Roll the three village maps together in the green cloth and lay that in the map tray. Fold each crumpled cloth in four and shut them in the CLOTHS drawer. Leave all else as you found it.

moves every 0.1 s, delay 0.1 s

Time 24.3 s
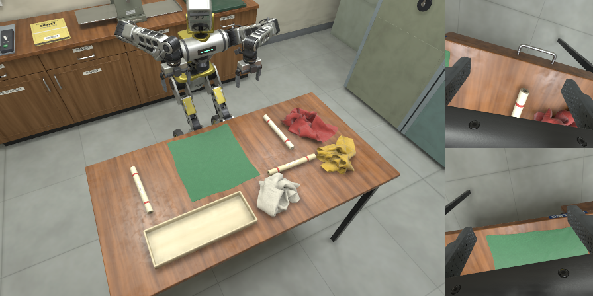C549 R448710525500600500587500549110e389662565 L535720547500600500587500549110e566678611

hold
R500498500 L500498500
R500494500e500494500 L500494500e500494500
R500487500e500486500 L500487500e500486500
R500481500e500481500 L500481500e500481500
R500477500e501479500 L500477500e499479500
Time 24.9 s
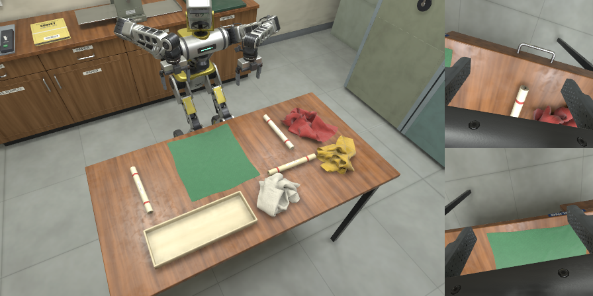C549 R448706525500600500587500549110e389659566 L535716547500600500587500549110e566675611

R500475500e501478501 L500474500e498478500
R500477500e501479500 L500477500e499479500
R500479500e500480500 L499480500e500480500
R500480500e500480500 L500481500e500480500
R500482500e499481500 L500481500e501481500
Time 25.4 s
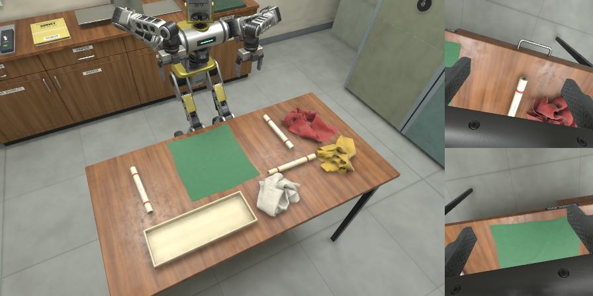C549 R448693525500600500587500549110e389647566 L535703547500600500587500549110e565663611

R500482500e500481500 L500481500e501481500
R500481500e500480500 L500481500e500480500
R500480500e500480500 L500480500e500480500
R500480500e500480500 L500481500e500480500
R500480500e500480500 L500481500e500480500
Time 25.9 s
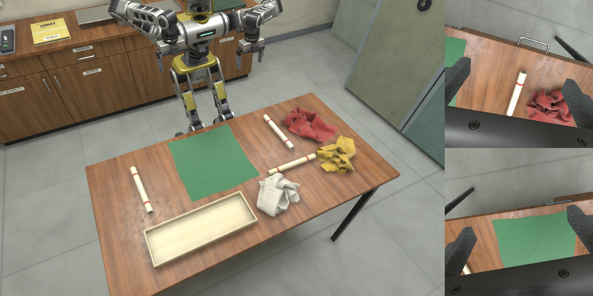C549 R448682525500600500587500549110e389636566 L535692547500600500587500549110e566652611

R500480500e500480500 L500480500e500480500
R500480500e500480500 L500479500e500480500
R500481500e500480500 L500481500e500480500
R500485500e499482499 L500485500e502482500
R500492500e498487499 L500491500e502488500
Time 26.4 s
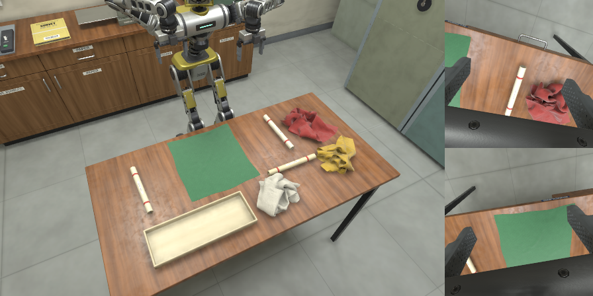C549 R448671525500600500587500549110e389625566 L535681547500600500587500549110e566641611

hold
hold
hold
hold
hold
R500499500 L500500500 B500500496
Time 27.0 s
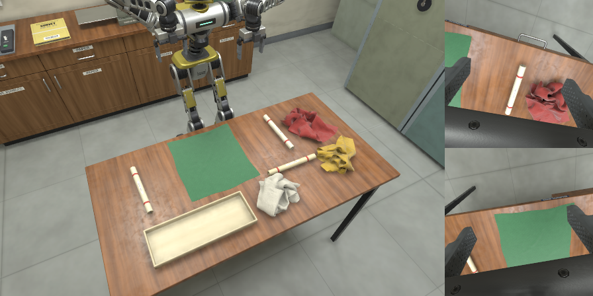C549 R448670525500600500587500549110e389622565 L535680547500600500587500549110e566638611

B501500487
B501500475
R499500500 L499500499 B501500464
B502500454
B503500446
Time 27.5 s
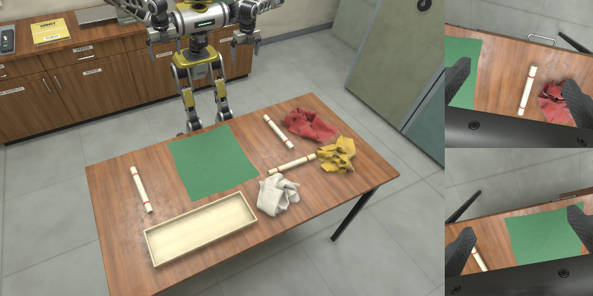C549 R438670527500600500591500541110e384622571 L527680541500600500591500541110e564638604

L499500500 B503500438
R499500500 B503500432
B503500427
B503499424
B503499423
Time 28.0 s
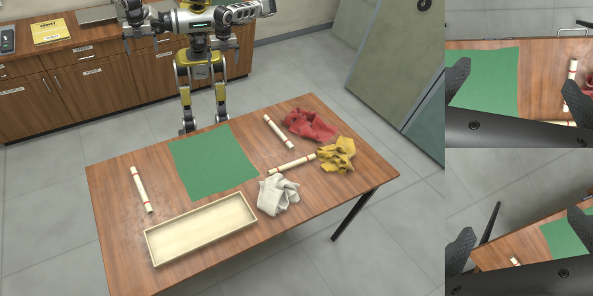C549 R410670536500600500599500516110e369622592 L500680527500600500599500516110e552638580

B503500424
B503500425
B503500429
B503500434
B503500441
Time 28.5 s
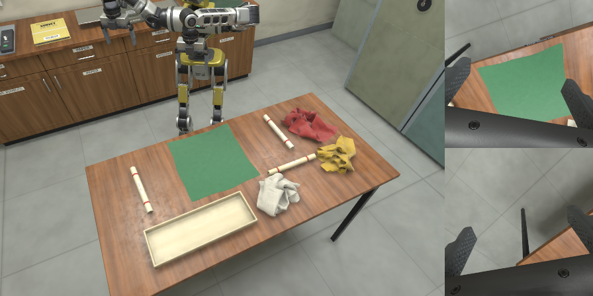C549 R383670555500600500599500488110e360622620 L466680521500600500599500488110e531638556

B502500449
B502500458
B501500468
R501500499 L501500499 B501500479
B501500490
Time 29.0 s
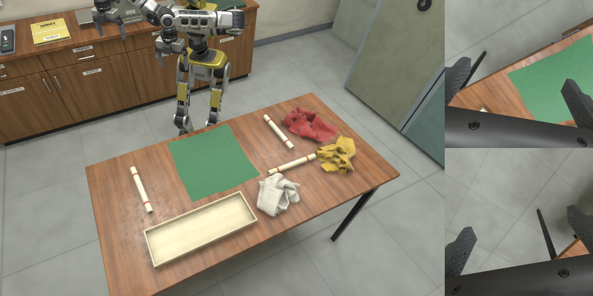C549 R370670569500600500596500471110e358622639 L447680522500600500596500471110e515638544

R501500499 B504500497
L501500500 B511500500
B521500500
B532500500
B541500500
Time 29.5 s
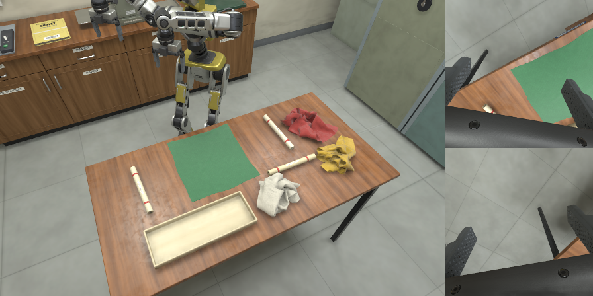C549 R368670564500600500596500470110e357622636 L444680516500600500596500470110e512638539

B549500500
B556500499
B561500499
B564500499
B566500500
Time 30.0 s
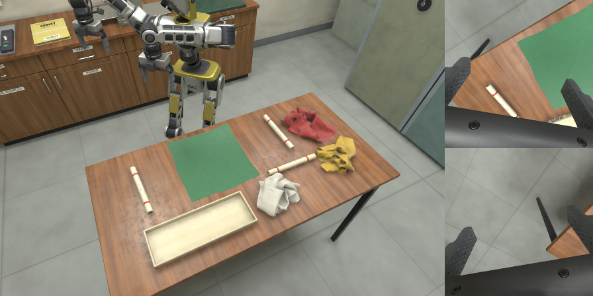C549 R359670535500600500595500470110e349622609 L435680487500600500595500470110e504638512

B566500500
B565500499
L500500500 B562500499
B558500500
B552500500
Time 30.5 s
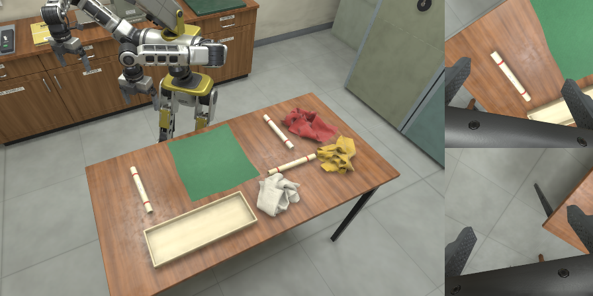C549 R348670501500600500595500470110e338622575 L424680453500600500595500470110e493638477

B544500499
B536500499
B527500500
B517500500
B507500501
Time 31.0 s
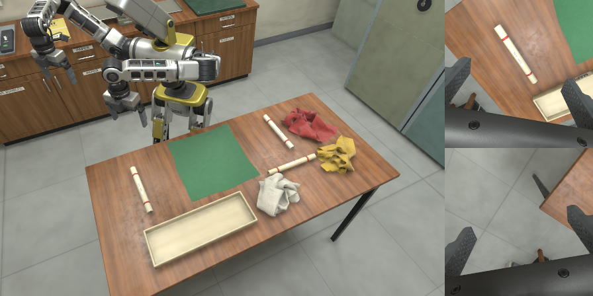C549 R342670481500600500595500470110e331622553 L418680433500600500595500470110e486638455

B501500506
B500500515
B501500527
R501500498 B503500539
L501500499 B503500549
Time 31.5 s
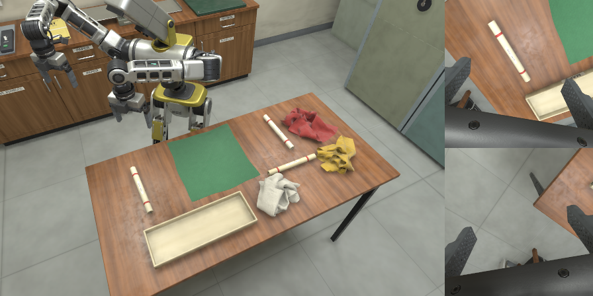C549 R346670474500600500597500476110e330622547 L424680431500600500597500476110e489638456

B503500557
L501500500 B503500564
R500500499 B504500570
L501500500 B504500574
B504500576
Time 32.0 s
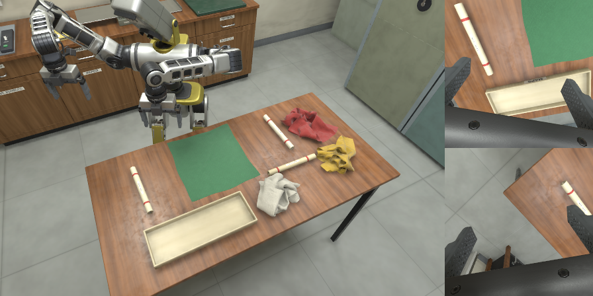C549 R366670452500600500600500500110e333621520 L453680429500600500600500500110e509638468

B503500576
B503500574
B503501570
B503501564
B503500557
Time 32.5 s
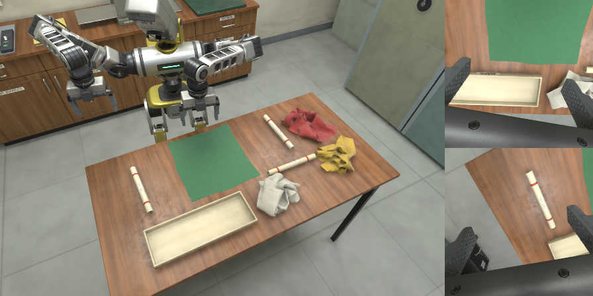C549 R395670433500600500596500528110e345621489 L485680436500600500596500528110e528638489

L499500500 B502500548
B502500538
R499500501 B501500527
B501500515
R498500500 L498500500
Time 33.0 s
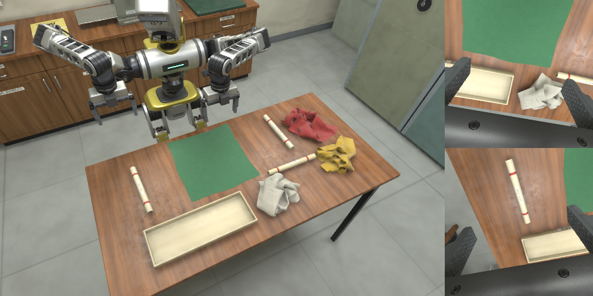C549 R412670427500600500591500542110e356621473 L501680443500600500591500542110e536638504

R499500500
hold
hold
hold
hold
R497500499
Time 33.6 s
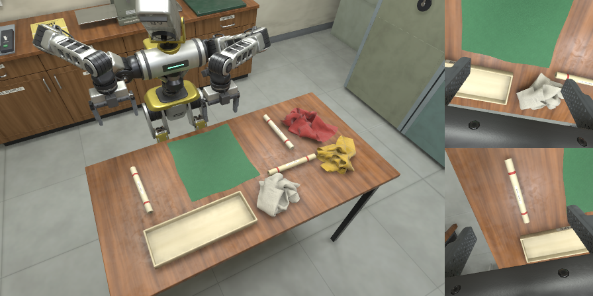C549 R412670427500600500591500542110e356622472 L501680443500600500591500542110e537638504

R492499498499501500500
R486498496498503499500
R481497495498504499500
R475497494498504499500e485507509
R470498494498504499500e482509511
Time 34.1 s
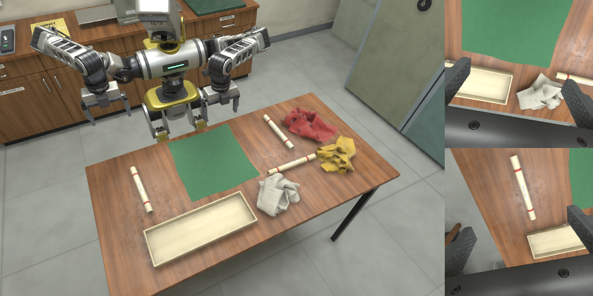C549 R405669425501600497592500538110e352624474 L501680443500600500591500542110e537638504

R466500494498505498500e478513511
R463503494498505498500e476518511
R461506496498505498500e475522511
R461509497498505497500e475526511
R463514497499504497500e476529509
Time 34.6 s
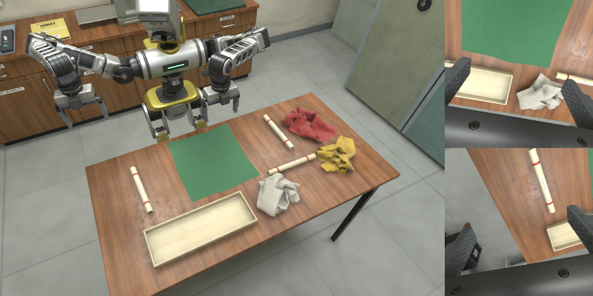C549 R385670422506600493595497529110e340632480 L501680443500600500591500542110e537638504

R466519497500503497500
R471523497501501497500
R477527497502499497500
R484530496502498498500e489540493
R493532494502496498500e493542488
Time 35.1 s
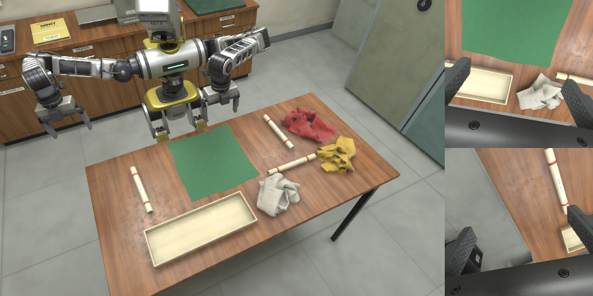C549 R369683421513599494596489527110e328651482 L501680443500600500591500542110e537638504

R503534492502494498500e498540484
R512535490502494499500e503537479
R522536488502494500500
R529537487503495501500e514531472 Le500500501
R534536488503496501500e516524472
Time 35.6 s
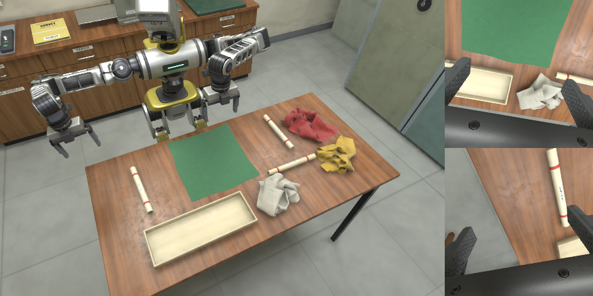C549 R375702415516599500592486537110e329673472 L501680443500600500591500542110e537638504

R537533489502497502500e518518474
R537532492501498502500e518514477
R536530495501498503500e517510480
R534527497500498503500e518508481
R531524498500498503500e517505483
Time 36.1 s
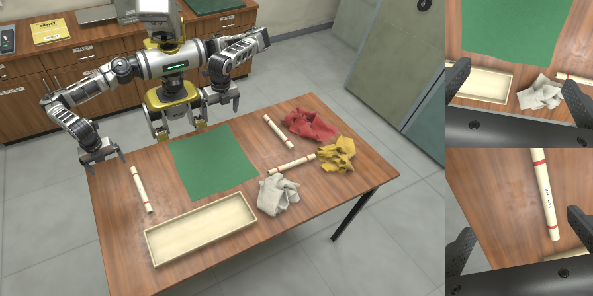C549 R395720411511599504590489541110e339683458 L501680443500600500591500542110e536638504

R529522499499498503500e517503484
R526518500498497504500e515500486
R522515501498497504500e515499487
R519512500498498503500e512499490
R515511500499498502500e510498492
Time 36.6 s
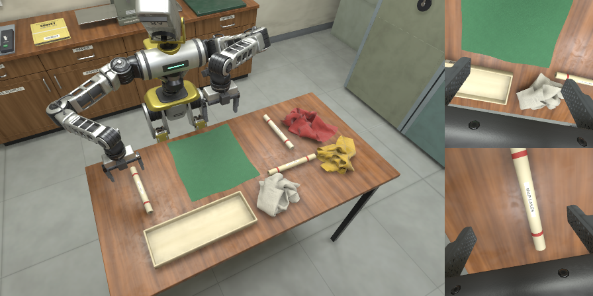C549 R410730410503600502589496545110e348684450 L501680443500600500591500542110e536638504

R512509501499498502500e508499494
R509506501499499502500e507500495
R506503500499499501500e504499497
R503501500
hold
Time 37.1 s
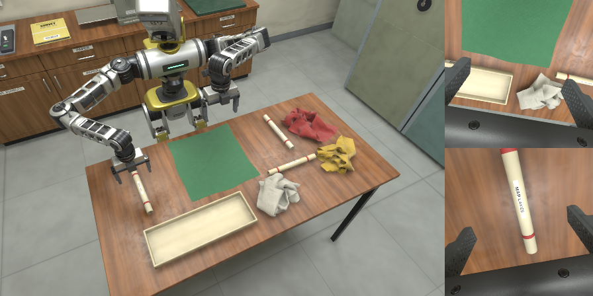C549 R415734410500600500588500548110e352683446 L501680443500600500591500542110e536638504

hold
hold
R500501500500500500495 L508506506500500500495
R500503500500500500491 L517511513500500500490
R501503500 L524514517
R500503500500500500495 L527516519500499500495
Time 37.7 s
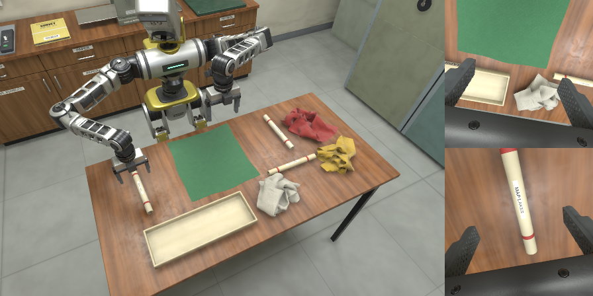C549 R415735411500600500588500548101e352684446 L504683446500600500591500542100e541639507

R499504500 L530517521
R500504500500500500496 L533518523500500500495
R500503500 L535519525
R500504500500500500495 L536520526501499500495e523512532
R500504500 L537522527e521513534
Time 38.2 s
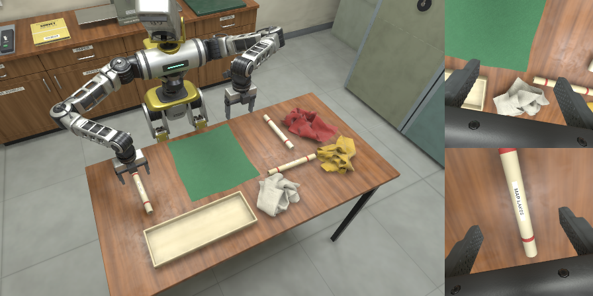C549 R415736411500600500588499548092e352684446 L521692458500600499590500543090e555646521

R500505500500500500495 L538522527500499500495e520516536
R500505500 L538524528
R500505500500500500496 L538525528500500500495
R500505500 L537525527
R500505500500500501495 L536526526501499499495
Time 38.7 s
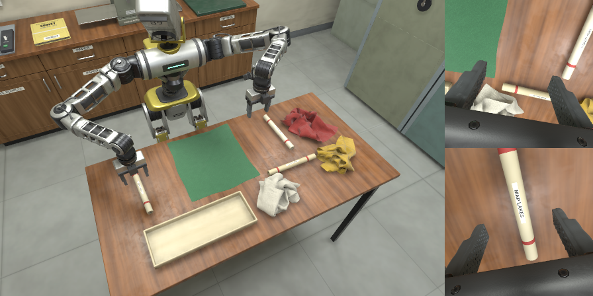C549 R415739410500600500588499548078e352685446 L542705473500600499590501544075e566655541

R500506500 L535527525
R500507500500500500496 L533528524500500500495
R500507500 L530528523500500500500
R499507500499501500495 L527529521500499500495
R500507500 L524530518
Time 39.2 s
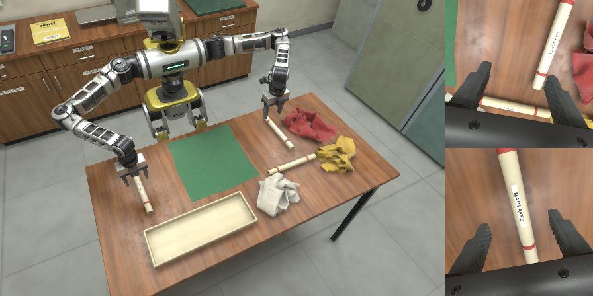C549 R415742411500600500588500548069e353686446 L561720487500600500590500545065e569666559

R500507500500500500496 L521531515
R500508499 L518534514
R500508500500500500495 L515538512500500499495
R500508500 L511539509e499505503
R500510500 L508537507e500503499
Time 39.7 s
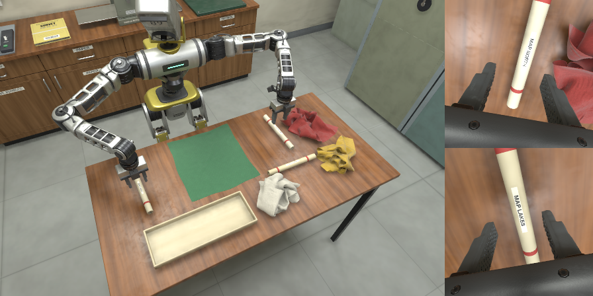C549 R415747410500600500588500547055e353687447 L572739495500600500589500545055e569672566

R500513500 L505531504e501503496
R500515500 L501526501
R500519500 L499521500
R500521500 L500518500
R500518500 L500515500
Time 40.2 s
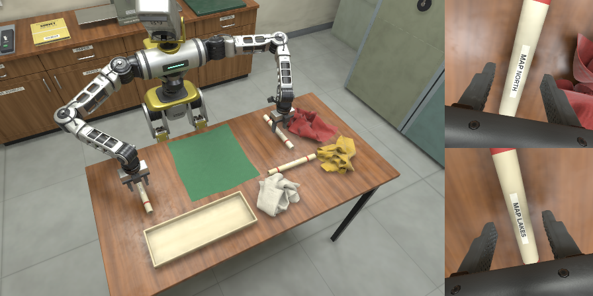C549 R415755410500600500588500547055e354690447 L574756497500600500589500545055e569674564

R500515500 L500511500
R500508500 L500506500
hold
R500500500
R500500500
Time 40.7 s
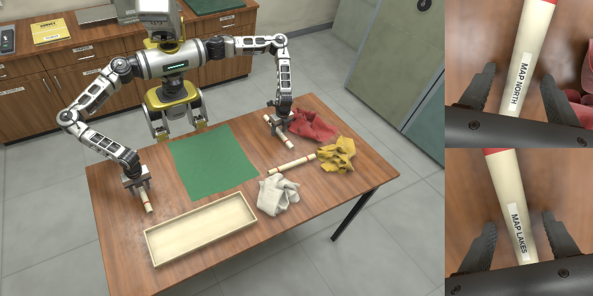C549 R415761410500600500588500547055e354692447 L574761497500600500589500545055e569675562

R500500500500500500496 L500500500500500500496
hold
R500500500500500500496 L500500500500500500496
R500500500500500500496
R500500500500500500496 L500500500500500500496
R500500500500500500496
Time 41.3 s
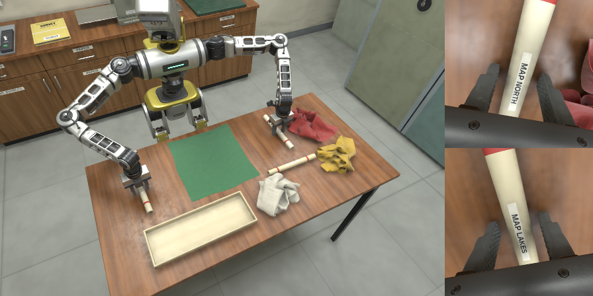C549 R415761410500600500588500547047e354692447 L574761497500600500589500545046e569675562

R500500500500500500496 L500500500500500500496
R500500500500500500496
R500500500500500500496 L500500500500500500496
R500500500500500500496
R500500500500500500496 L500500500500500500496
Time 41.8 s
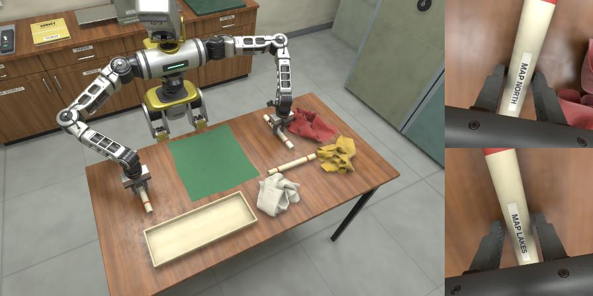C549 R415761410500600500588500547038e354692447 L574761497500600500589500545035e569675562

R500500500500500500496
R500500500500500500496 L500500500500500500496
R500500500500500500496
R500500500500500500496 L500500500500500500496
R500500500500500500496
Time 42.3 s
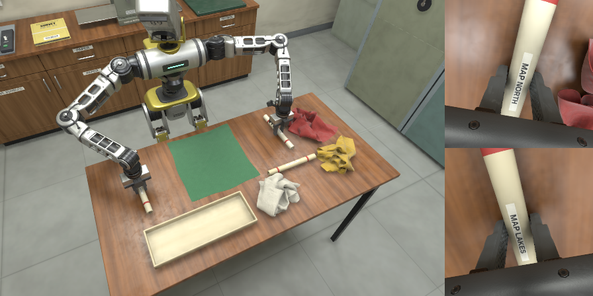C549 R415761410500600500588500547028e354692447 L574761497500600500589500545028e569675562

L500500500500500500496
R500500500500500500496
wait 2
R502489501 L499488500
R504479501 L499475500
R505476501 L499466499
R506480502 L498464499
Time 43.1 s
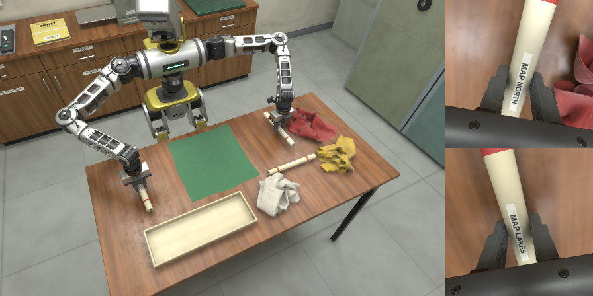C549 R416755411500600500588500547028e354691446 L574754497500600500589500545027e569674565

R507489503 L498470499
R509497503500502500500 L498478499
R511500504500504500500 L498488498
R513500504500505500500 L497496498500499500500
R515500505500507500500 L497498498500498500500
